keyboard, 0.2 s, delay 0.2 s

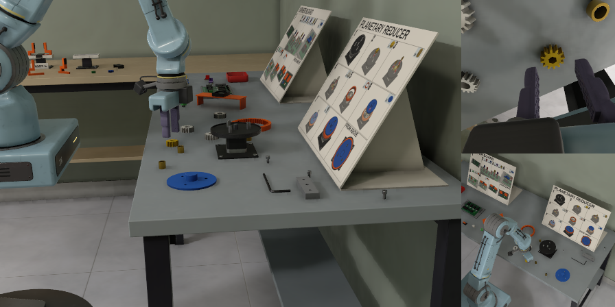R -134 310 1226, 0 100 0, -32 0 -95, 37. Camera 349, -1 29 96, 100 2 0

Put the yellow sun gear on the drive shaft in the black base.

> f4 s1
